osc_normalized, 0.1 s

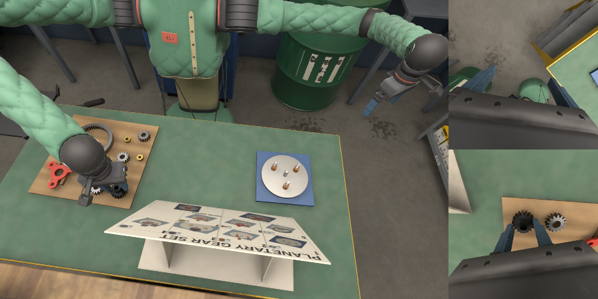R 781 -120 44, -1 0 -100, 17 -98 0, 40. L 494 704 129, 0 0 -100, 50 -87 0, 110. Camera 1044 203 746, -50 -1 -86, -4 100 2

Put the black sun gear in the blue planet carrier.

[0.000, 0.000, 0.000, 0.000, 0.000, 0.000, 0.26, 0.000, 0.000, 0.000, 0.000, 0.000, 0.000, -1.00]
